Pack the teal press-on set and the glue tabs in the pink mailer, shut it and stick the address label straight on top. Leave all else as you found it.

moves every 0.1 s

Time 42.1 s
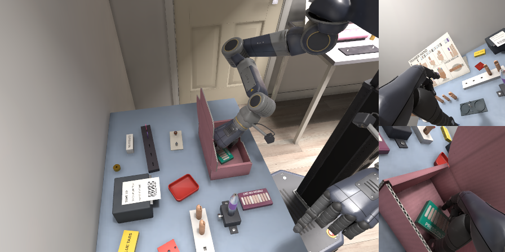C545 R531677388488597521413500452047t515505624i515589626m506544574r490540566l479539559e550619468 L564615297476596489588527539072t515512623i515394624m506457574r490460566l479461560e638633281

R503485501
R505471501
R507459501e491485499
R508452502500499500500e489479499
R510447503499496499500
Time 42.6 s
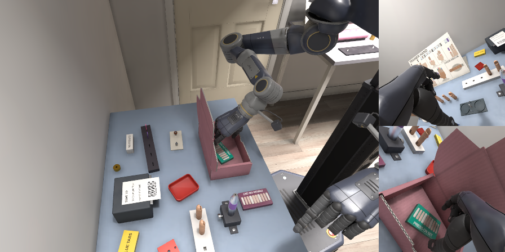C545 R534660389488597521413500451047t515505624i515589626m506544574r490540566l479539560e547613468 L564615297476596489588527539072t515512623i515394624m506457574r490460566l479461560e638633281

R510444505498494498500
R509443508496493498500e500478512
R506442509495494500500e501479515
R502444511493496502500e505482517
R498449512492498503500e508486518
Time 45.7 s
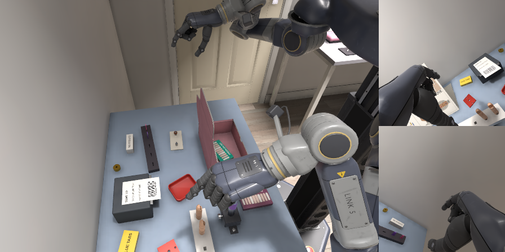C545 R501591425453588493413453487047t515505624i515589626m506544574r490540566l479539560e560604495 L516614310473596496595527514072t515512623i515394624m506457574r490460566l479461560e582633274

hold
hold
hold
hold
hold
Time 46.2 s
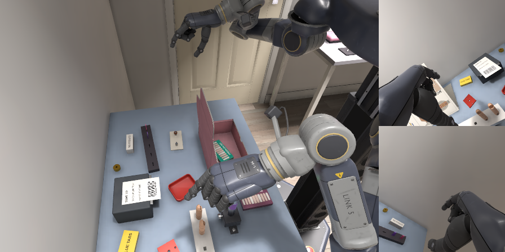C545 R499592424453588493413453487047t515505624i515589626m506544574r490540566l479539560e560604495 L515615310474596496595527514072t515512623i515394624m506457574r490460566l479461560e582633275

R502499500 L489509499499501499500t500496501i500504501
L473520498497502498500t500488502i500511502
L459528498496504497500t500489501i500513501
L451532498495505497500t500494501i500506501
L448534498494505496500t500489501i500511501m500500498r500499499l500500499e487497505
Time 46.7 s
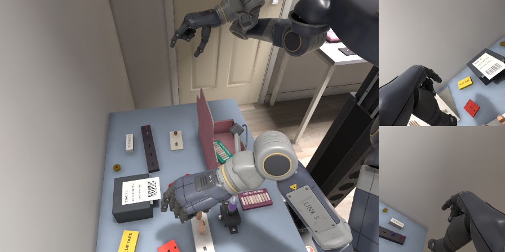C545 R499592424453588493413453487047t515505624i515589626m506544574r490540566l479539560e560604495 L496628309479597491597522506053t515500625i515407626m506457574r490460566l479461560e580635278

L448533499493505496500t500499500i500503500m500499500r500499500l500501500e481491504
L448533499493505496500t500500499m500500501e476489507
L448534500494505495500t500501499i500498499m500500501r500500501e473488510
L453534500495505494500t500498499e473487511
L461533500495504494500t500491500i500509500m500500499r500500499l500499499
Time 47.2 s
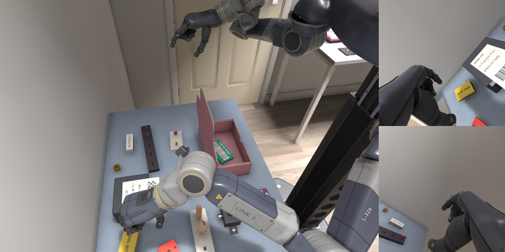C545 R499592424453588493413453487047t515505624i515589626m506544574r490540566l479539560e560604495 L469647308490598481599510496047t515496624i515411625m506456575r490460566l479462560e567629282

L470531499496504495500t501475499i502526498m500500497r500500497l501499498
L476529499497503496500t500501500i500498500m500501500r499500500l501500500
L481533499497503496500m500500501r500500501l500500501
L484538499498503496500t499513500
L491536499
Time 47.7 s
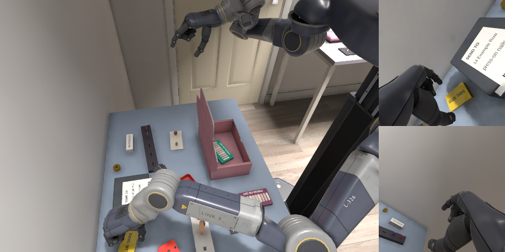C545 R499591424453588493413453487047t515505624i515589626m506544574r490540566l479539560e560604495 L458666307498597476599500490045t515495625i515412626m506457574r490459566l479461560e558626289

L498527500
L501515500500500500500
hold
hold
hold
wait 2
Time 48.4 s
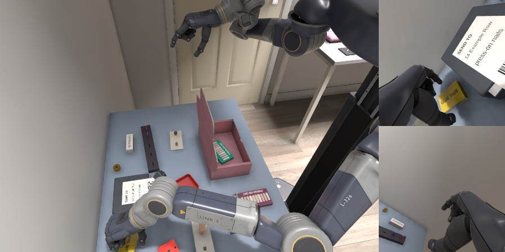C545 R499592424453588493413453487047t515505624i515589626m506544574r490540566l479539560e560604495 L457672307498597476599500490047t515496625i515412626m506456574r490459566l479461560e559628291

L501505500
L501511500e500501501
L501514500e500501501
L501512500
L502507500
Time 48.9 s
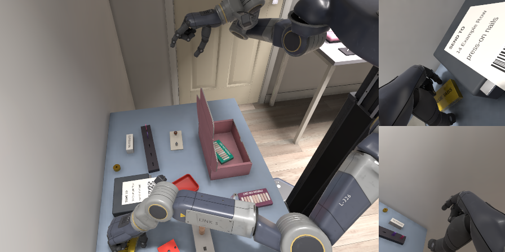C545 R499592424453588493413453487047t515505624i515589626m506544574r490540566l479539560e560604495 L457678307498597476599500490047t515496625i515412626m506456574r490459566l479461560e559629292

hold
hold
Lt500497500i500504500
Lt500489500i500511500
Li500511500
Lt500490500i500512500
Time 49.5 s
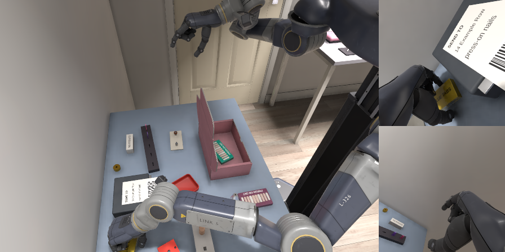C545 R499592424453588493413453487047t515505624i515589626m506544574r490540566l479539560e560604495 L457678307498597476599500490033t515487625i515421626m506456574r490459566l479461560e559630292

Lt500491500i500512500
Lt500491500i500506500
Lt500500499i500503499
Lt501496499i501507498m500500498r500500499l500500498
Lt501492498i501512497m500500497r500500497l501500497
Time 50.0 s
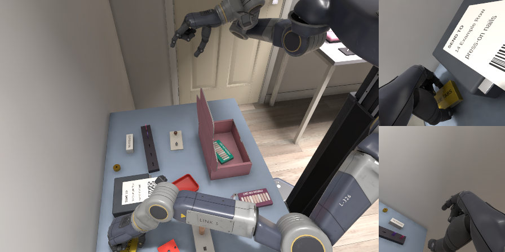C545 R499592424453588493413453487047t515505624i515589626m506544574r490540566l479539560e560604495 L457678307498597476599500490027t515484624i515428625m506456573r490459565l478461558e559630292

Lt501489498i501510498m500500497
Lt501487498i501511498m500500497r500500497l501499497
Lm500500497r500500497
Lm500500497l500500498
Li501512498m500500497r500500497l500500498
hold
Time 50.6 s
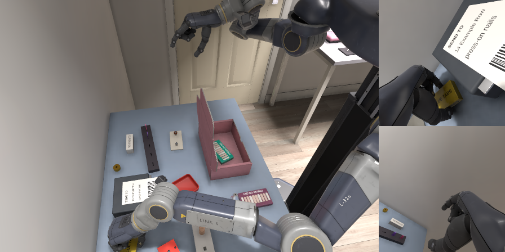C545 R499592424453588493413453487047t515505624i515589626m506544574r490540566l479539560e560604495 L457678307498597476599500490026t515483624i515428625m506456568r491460560l479460554e559630292

L501497500m500500497r500499497l500499498
L501486500
L501473500m500500497l500499498
L502465500500499501500m500499498r499499499
L504461500500498503500
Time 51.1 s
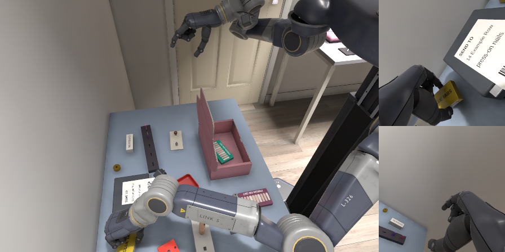C545 R499592424453588493413453487047t515505624i515589626m506544574r490540566l479539560e560604495 L458668307497597476600501490026t515483624i515428625m506456563r490458557l478459551e558627290

L510456501500497506500
L517451502501495510500t500488499r500499499l500499500e511499485
L523448502502494513500
L528448502503494514500
L533452501504494515500
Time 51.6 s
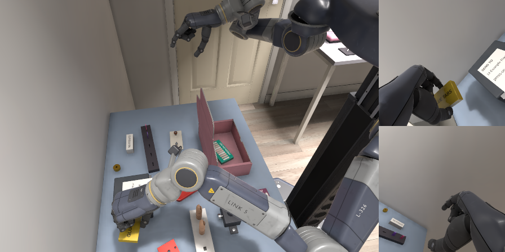C545 R500591424453588493413453487047t515505624i515589626m506544574r490540566l479539560e560604495 L466642308480595478598521499026t515483625i515429625m506455563r490457556l478458551e565628283

L536456499504494514500
L533465497504496511500e519508492
L528473497504498508500e516505493
L528474496504498507500e515505494
L531470494505499507500e515505494
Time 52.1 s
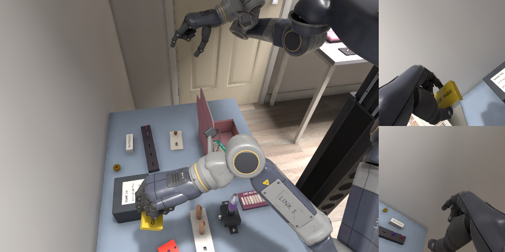C545 R499591424453588493413453487047t515505624i515589626m506544574r490540566l479539560e560604495 L483622307461591483591540508026t515483625i515429625m506455563r490457556l478458551e576633279

L533464491507500506500e513500491
L532461490507500505500e508494489
L525466492505501504500e503491489
L516476494504501502500
L508487497
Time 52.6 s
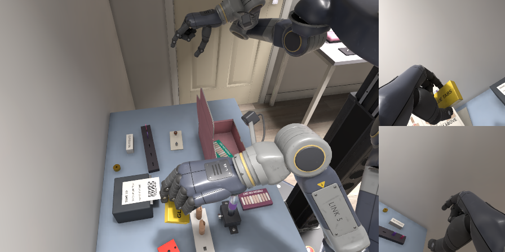C545 R500591424453588493413453487047t515505624i515589626m506544574r490540566l479539560e560604495 L497605303453588493587547513026t515483625i515429625m506455563r490457556l478458551e580631274

hold
L501499500
hold
B499500500
B493498504
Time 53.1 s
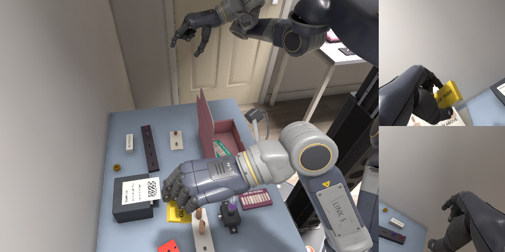C545 R500592424453588493413453486047t515505624i515589626m506544574r490540566l479539560e560604495 L497604303454588493587547513026t515483625i515429625m506455563r490457556l478458551e580630274

L501499500 B482495510
B469492517
B457488522
B448486527
B443484530
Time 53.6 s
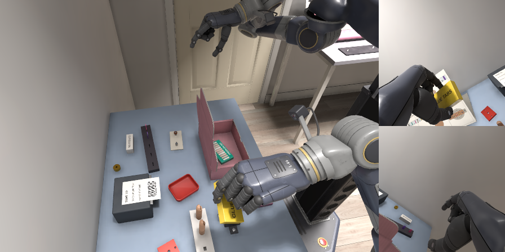C545 R517591424454588489414453480047t515505624i515589626m506544574r490540566l479539560e570603499 L525603303454588489586547520026t515483625i515429625m506455563r490457556l478458551e605630279

B441483531
B442483531
B445485529
B452486526
B461489521
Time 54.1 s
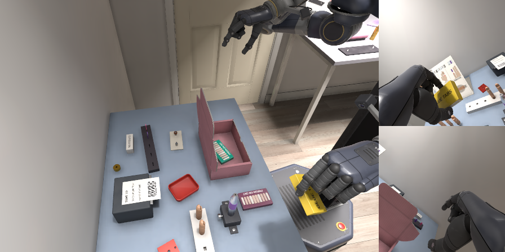C545 R541591426455588484417453470047t515505624i515589626m506544574r490540566l479539560e585604506 L562603306455588484583547529026t515483625i515429625m506455563r490457556l478458551e645630292

B472492515
B484496508
hold
hold
hold
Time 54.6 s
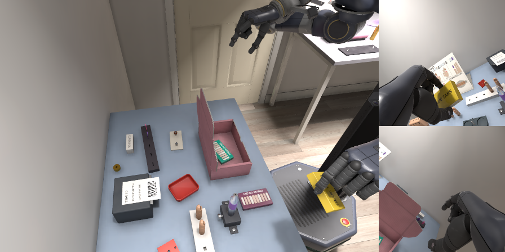C545 R545592426456588483418453469047t515505624i515589626m506544574r490540566l479539560e589604508 L568604307456588483583547531026t515483625i515429625m506455563r490457556l478458551e655630296

hold
hold
hold
hold
hold
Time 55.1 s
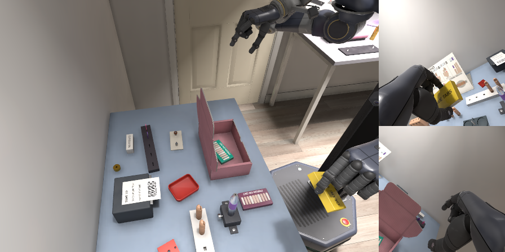C545 R545591427456588483418453469047t515505624i515589626m506544574r490540566l479539560e589604508 L568604307456588483583547531026t515483625i515429625m506455563r490457556l478458551e655630296

hold
hold
L497506512500501498500
L492513523499501496500
L489515527499501495500
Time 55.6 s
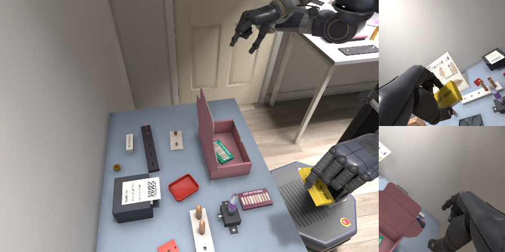C545 R545591426456588483418453469047t515505624i515589626m506544574r490540566l479539560e589604508 L566608313459590483585544530026t515483625i515429625m506455563r490457556l478458551e652630297

L489514526499501495500
L490514525499501496500
L491514525499501496500e484497505
L491514524499501495500
L491513524499501495500
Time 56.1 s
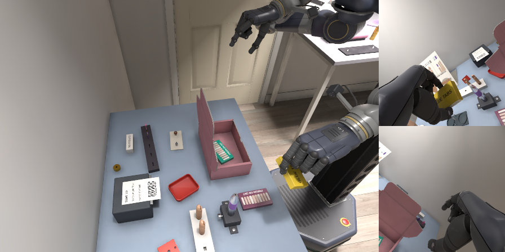C545 R545591426456588483418453469047t515505624i515589626m506544574r490540566l479539560e589604508 L560616327468593482589536527026t515483625i515429625m506455563r490457556l478458551e643629300

L491514525499502496500
L490514525499502496500
L490514525499501496500t499488498
L490514525499501496500e482495510
L491514525499501495500
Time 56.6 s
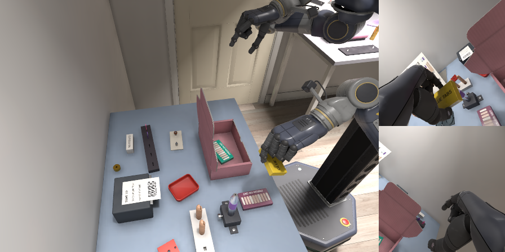C545 R545592426456588483418453469047t515505624i515589626m506544574r490540566l479539560e589604508 L554624341475595481592529524026t513483624i515428625m506455563r490457556l478458551e633628306

L491514524499501495500
L490514525500501496500
L490514525500502496500
L490514525499502496500t502488498
L491514525499501496500
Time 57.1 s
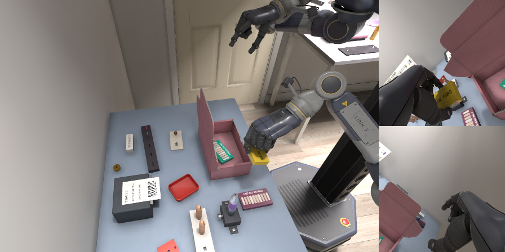C545 R545592427456588483418453469047t515505624i515589626m506544574r490540566l479539560e589604508 L548632355483596480595521522026t513483624i515428625m506455563r490457556l478458551e624626314

L491514525499501495500e485495516
L490514525499501495500e485493516
L490514524499501496500
L491515524500502496500
L490515525500502496500
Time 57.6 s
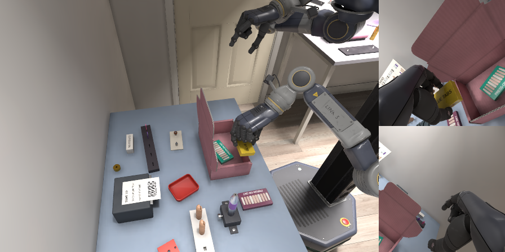C545 R545592427456588483418453469047t515505624i515589626m506544574r490540566l479539560e589604508 L543640367491597479597513519026t514483624i515428625m506455563r490457556l478458551e616624324

L490514525499501496500
L491514524499501496500
L491514524499501496500
L491514524499501496500
L490514525500502496500e489492523
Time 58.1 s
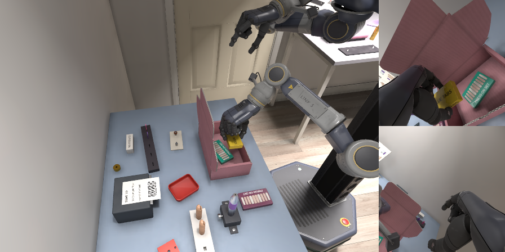C545 R545592427456588483418453469047t515505624i515589626m506544574r490540566l479539560e589603508 L537649382500597477598504517026t514483624i515428625m506455563r490457556l478458551e610622337

L491513523500502496500e490491522
L493511520500501497500
L496506511500500498500
L499501503
hold
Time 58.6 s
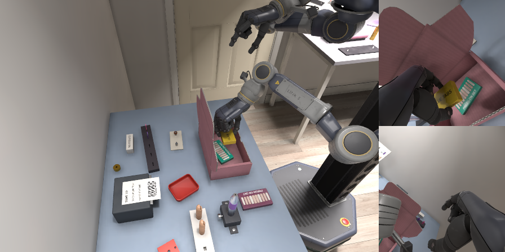C545 R545592427456588483418453469047t515505624i515589626m506544574r490540566l479539560e589603508 L534653390504597476599500516026t514483624i515428625m506455563r490457556l478458551e606619345

hold
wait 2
L501499499
hold
hold
R489507502497503496500t500509500i500493500 L499510498
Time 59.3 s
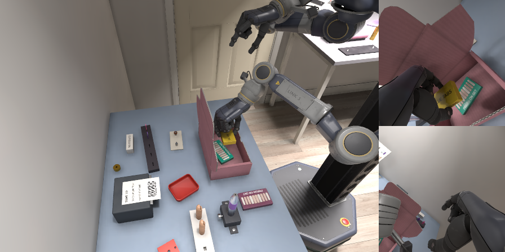C545 R545592427456588483417453469046t515505624i515589626m506544574r490540566l479539560e589603508 L534654389504597476599500516026t514483624i515428625m506455563r490457556l478458551e606619345

R475516505493506491500t500512500i500489500 L497522498
R464526506490509486500t500512500i500489500 L495529499
R459533505487511484500t500510500i500489500 L495529499
R459538503486512483500t500501500i500497500e498521487 L497524499
R462540501486513483500t500505499i501493499m500500498r500500498l500501498e497519487 L499517499
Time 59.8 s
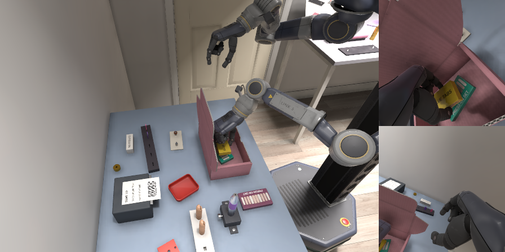C545 R524609429479593469403476495025t515519624i515574626m506544574r490540566l479539559e589615504 L531668389504597476599500516026t514483624i515428625m506455563r490457556l478458551e609624346

R465542498486513483500t500503500i500497500m500500501r499500500l501500500e496520484 L501513500
R469542495487513484500t500499500i500498500m500500501r500500501l500500501e496520482 L502511500
R476534495490510488500t500503500i500495499m500500501r500500501l501500500e496515485 L502507499
R484524496493507492500t500501500i499500500l500500501e497510489 L501502499t501491499i501509499
R493512498i500501500e499505494 Lt500497500i500503500
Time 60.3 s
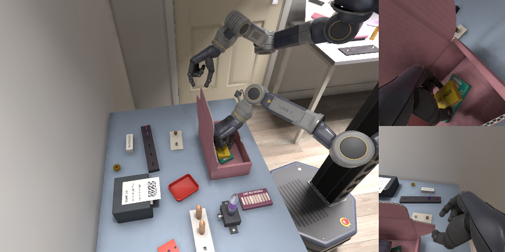C545 R511628427493588454401500515020t515522624i515570625m506544574r490540566l479539560e587623496 L531673389504597476599500516026t514483624i515428626m506455563r490457556l478458551e610626347

R499502499499502500500 Lt500501500i500499500
Lt500502500i500498500
Rl500500499 Lt500503500i500497500
Lt500504500i500496500
Lt500507500i500491500m500501505r500500503l501502503
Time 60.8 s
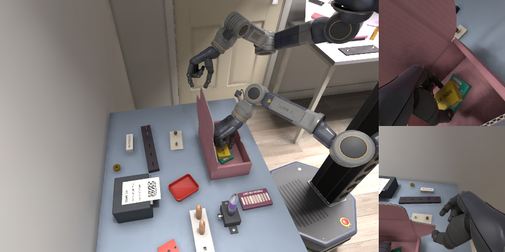C545 R511628426493588454401500516020t515522624i516571625m506544574r490540566l478539559e587624495 L531672389504597476599500516033t514488624i514423626m506455563r490457556l478458551e610625347

Lt501503500m500502507r500501504l500501503
R502499499 Lm500501507r500502507l500501504
Lm500500506l500501502
Lr500499503l500500502
Lr500500502l501502503
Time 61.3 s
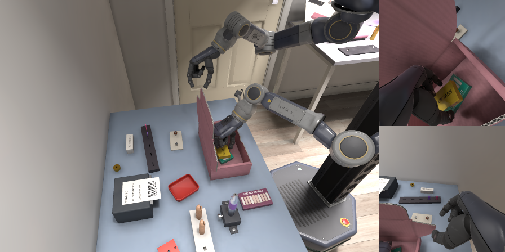C545 R511628426492588454401500516020t515522624i516571625m506544574r490540566l478539559e587624495 L531672389504597476599500516038t515490624i514417626m506457573r490459564l478460556e610625347

Lm500500501
Ll501501503
Lr500501501
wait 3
R502498499
hold
hold
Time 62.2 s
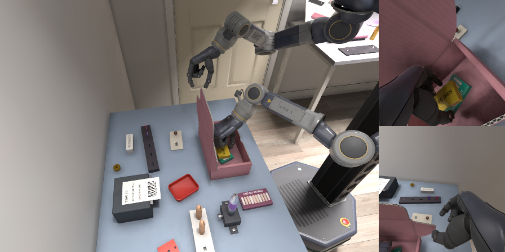C545 R511628426492588454401500516020t515522624i516571625m506544574r490540566l478539559e587624495 L531672389504597476599500516038t515490624i514417626m506457574r490460566l479461560e610625347

hold
L504485500
L507471500t500496500i500503500
L509463500501500501500t500488500i500510500e493488493
L510461499502499501500i500511500
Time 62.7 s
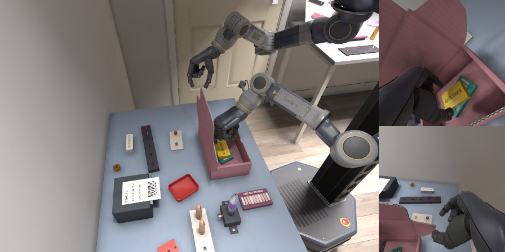C545 R511628426492588454401500516020t515522624i516571625m506544574r490540566l478539559e587624495 L533660389503597477599501516027t515482625i514423626m506457574r490460566l479461560e608623345

L510463494505497502500t500497499i501503499
L512467489509495503500t500493499i501508499m500500498r500499498l500499498
L515465480513493505500t500502500i500502500m500499500r500500501l500499500
R501499499 L516461471516493506500t500498500i500506499r499500500
L514461463517493506500i500499500r500500501l500501501
